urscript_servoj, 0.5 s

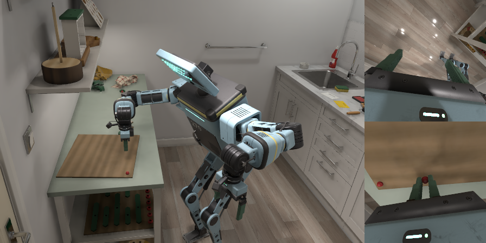R joints 106 37 -74 104 83 -101 89, 498 -166 66, 0 -1 -100, -40 -92 1, 16. L joints 17 114 12 85 114 -92 0, 428 578 214, 0 0 -100, 0 -100 0, 110. Torso joints 395. Base. Camera 1034 1158 977, -50 -73 -47, -84 55 4
servoj([1.8564, 0.6408, -1.2919, 1.8238, 1.4477, -1.7693, 1.5585]) # right
rq_move(217) # right
servoj([0.2961, 1.9905, 0.2045, 1.4872, 1.9825, -1.6032, 0.0074]) # left
rq_move(0) # left
set_torso([0.395])
set_base([0.000, 0.000, 0.0000])

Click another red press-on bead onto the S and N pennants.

servoj([1.8090, 1.0725, -1.2538, 2.0416, 1.5082, -1.7241, 1.3563]) # right
rq_move(254) # right
servoj([0.2944, 1.9906, 0.2039, 1.4880, 1.9816, -1.6020, 0.0081]) # left
set_base([0.000, 0.000, 0.0001])
